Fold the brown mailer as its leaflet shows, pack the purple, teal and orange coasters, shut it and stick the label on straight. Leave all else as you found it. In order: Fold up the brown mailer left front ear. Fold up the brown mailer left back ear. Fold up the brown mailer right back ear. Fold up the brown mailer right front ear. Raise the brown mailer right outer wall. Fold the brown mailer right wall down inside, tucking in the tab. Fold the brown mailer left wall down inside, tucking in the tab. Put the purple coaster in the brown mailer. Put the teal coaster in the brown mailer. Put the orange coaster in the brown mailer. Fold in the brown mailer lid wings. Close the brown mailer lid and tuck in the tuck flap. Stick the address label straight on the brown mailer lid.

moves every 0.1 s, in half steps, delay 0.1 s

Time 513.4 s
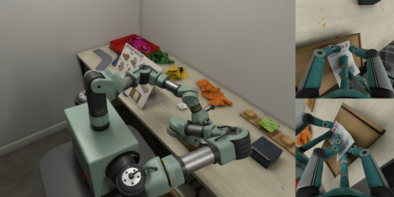C540 R569726438555574538442567454007t500484644i510504646m493502646e574650367 L585727447547582467566442452025t500521647i517490646m483490647e493669499

Rt500474502i521513501m468521498 Li503496501
Rt500475501i515510500m475517497
Ri507505500m494505500 Lm495496502
Rt500501500m502500502 Li503496502m494497502
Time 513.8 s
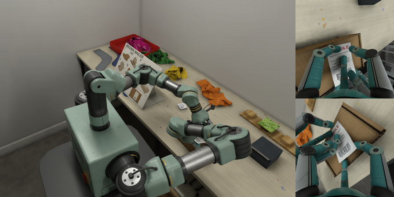C540 R568726438555574538442567454060t500459646i529516647m465519644e574650367 L585727447547582467566442452024t500521647i518490646m485488646e493669499

Rt500509500m505498503
Rt500510500m505498503 Li503495502m493497503
Rt500506500i499500500m505499502 Lm493497503
hold
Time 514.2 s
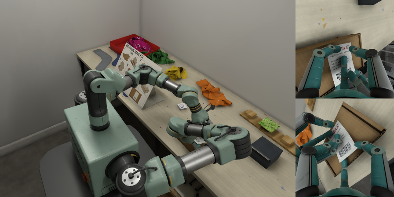C540 R568726438555574538442567454058t500463646i531518646m468517646e574650367 L585727448547582467566442452025t500521647i518490646m483489646e493669499

Rm503501501 Li504495503
hold
Li504494503
R496502498m501503500 Lm494496502
R496500496
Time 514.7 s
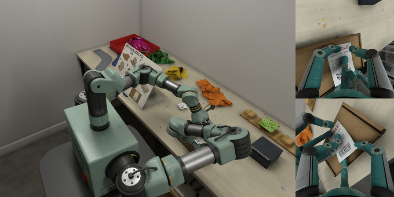C540 R568726438555574538442567454054t500464646i531518646m470516647e574650367 L585727448547582467566442452025t500521647i518490647m482490647e493669499

R494500496 Li505494502
R494498496m500504500
R494498496 Li505494502
R494498496m499503499 Lm496496502
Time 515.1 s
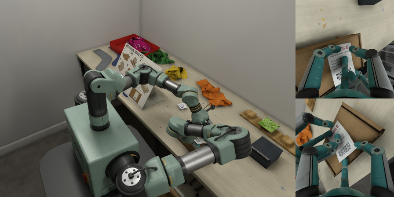C540 R568726438555574538442567454054t500464646i531518646m471517647e574649367 L585727448547582467566442452026t500521647i517490646m481489647e493669499

R494498496m498502499 Li505493502
R494496496m498500499
R492496496m499499500
Rm499498500 Li505493503m496497502
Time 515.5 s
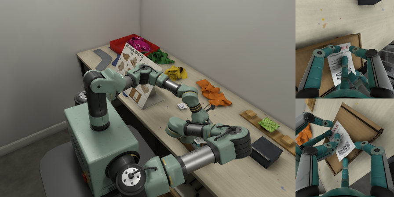C540 R567725437555574538442567454056t500464646i531518646m470520646e574649367 L585727447547582467566442452026t500521647i518490646m481489647e493669499

R494500498
L494510496500500502500
Li506493503
Lm497497502
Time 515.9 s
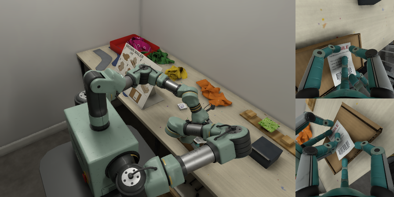C540 R567725437555574538442567454056t500464646i531518646m469518646e574648367 L585727447547582467566442452026t500521647i518490646m481489647e493669499

L496510496
hold
hold
R486498492 Lm497497501
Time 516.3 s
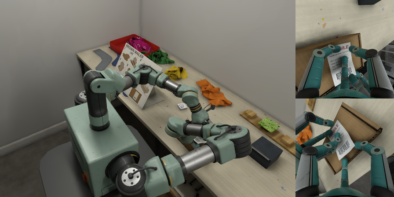C540 R566725437555574538442567454056t500464646i531518646m469518646e574648368 L585727447547582467566442452026t500521647i518490647m482489647e493669498

R479494481e500498498
R477482463498502506500e505486478
R490468448494504514500
R508452432489506522500
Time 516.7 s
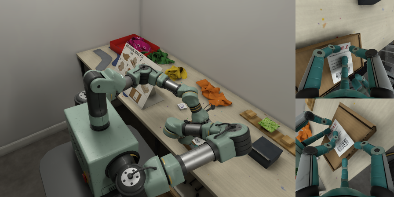C540 R564723433554575537440566454056t500464646i531518646m469518646e573646368 L585727447547582466566442452026t500521647i518490646m481489647e493669498

R527444421487508530500 L494510496
R549442414487510534500 L488510492
R567448412489512538500 L482510487m497498501
R585456413491514540500 L477510483
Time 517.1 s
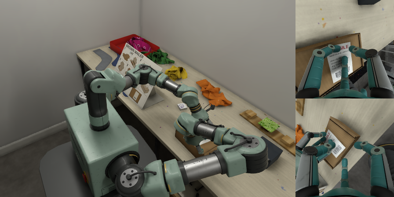C540 R569714420542586529428551453056t500464646i531518646m469518646e577640348 L585727447547582467566442452027t500521647i520490647m481489647e493669499

R595462415493516542500 L473510481i503492502
R603466415493518544500 L471510481i500491501m498498501
R597468421493516542500 L471510481i498491501
R566478444495510530500 L471510483i497491501
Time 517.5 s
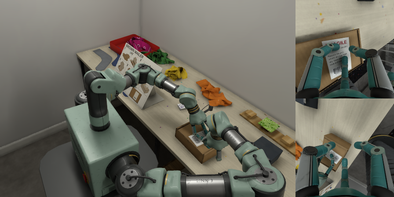C540 R586707404521595522413528459056t500464646i531518646m469518646e577641323 L581727444547582467565442451030t500521647i524490648m481490647e491669500

R529490473 L471510483i496492501
L471510483i495492501
L470508485i495492500
L470508485m499497501
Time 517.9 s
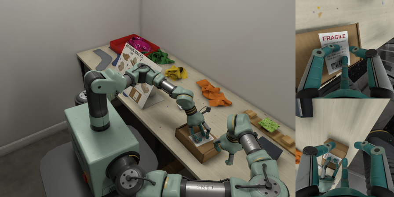C540 R592705399512597520410519461056t500464646i531518646m469518646e576642316 L578727442547582467565442451028t500521647i521489648m481489647e490668501

L471508483i496492500m500498500
L473506483m501500500
L473506483
L478506487i499495501m501501500
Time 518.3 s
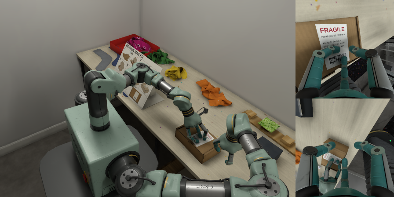C540 R592705399512597520410519461056t500464646i531518646m469518646e576642316 L574727440547582467566442451027t500521647i517487647m481488647e489668502

Li500496501
Li501496501
Li501496501
Li501497501
Li502497501
hold
L494502498t500504500i505496501m497499500
R498500500 L492482502t500512499i514491500m490495499
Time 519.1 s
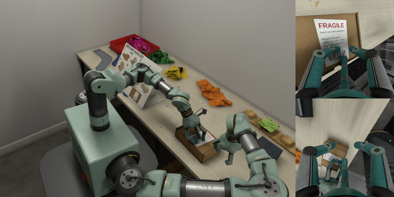C540 R592705399512597520410519461056t500464646i531518646m469518646e576642316 L572727439547582467566443452026t500521647i517488647m482489647e489668502

L486458510t500517500i522487500m485492500
L471440525i521488499
L453438542i508497500m492496500
L436446558i499503500
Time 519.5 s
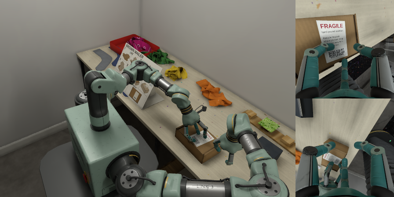C540 R592705399512597520410519461056t500464646i531518646m469518646e576642316 L571721440547582467566443452059t500536647i534478647m470482647e487665503

L426450568
L424452569
L424452569
L424452569
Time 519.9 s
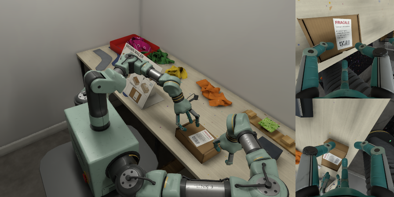C540 R592705399512597520410519461056t500464646i531518646m469518646e576642316 L559712451547582467566442452062t500538647i534480647m467481647e472660512

L428456566
L448470544
L473486519
hold
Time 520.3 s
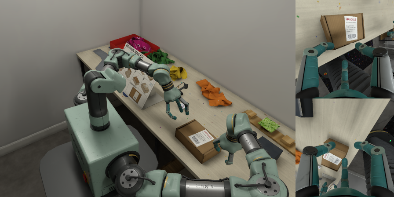C540 R592705399512597520410519461056t500464646i531518646m469518646e576642316 L547704463547582467566442452061t500538647i534480647m467481647e456656517

hold
hold
L498500498
hold
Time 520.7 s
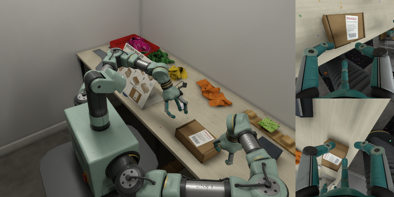C540 R592705399512597520410519461056t500464646i531518646m469518646e576642316 L547704464546582466566443452061t500538647i534480647m467481647e455656517

hold
hold
hold
hold
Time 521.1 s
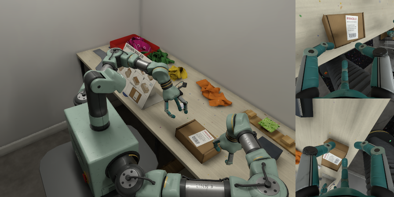C540 R592705399512597520410519461056t500464646i531518646m469518646e576642316 L546704464546582467566443452061t500538647i534480647m467481647e455656517

hold
hold
hold
hold
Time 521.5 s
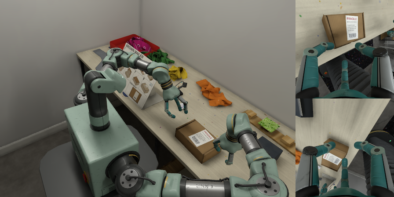C540 R592705399512597520410519461056t500464646i531518646m469518646e576642316 L547704464546582467566443452061t500538647i534480647m467481647e455656517

done
